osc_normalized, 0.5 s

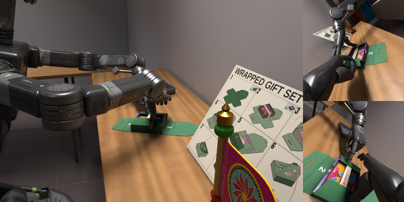R 594 -219 793, 8 14 -99, 49 86 16, 96, tips 15 -37 106, 21 129 107, 4 130 108, -12 131 104, -31 125 83. L 589 -107 786, 2 -24 -97, -9 97 -24, 0, tips 33 -78 95, 29 -105 123, 6 -40 64, -10 -38 58, -22 -37 55. Base. Camera 299 -1102 1211, 28 89 -35, 95 -31 -2

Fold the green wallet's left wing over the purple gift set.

[-0.001, -0.005, -0.031, -0.063, 0.036, 0.001, -1.00, 0.000, 0.000, 0.000, 0.000, 0.000, 0.000, 0.000, 0.000, 0.000, 0.000, 0.000, 0.000, 0.000, 0.000, 0.000, 0.006, 0.024, 0.010, 0.001, -0.001, 0.005, 1.00, 0.000, 0.000, 0.000, 0.000, -0.035, -0.012, 0.000, 0.000, 0.000, 0.000, 0.000, 0.000, 0.000, 0.000, 0.000, 0.000, 0.000, 0.000]
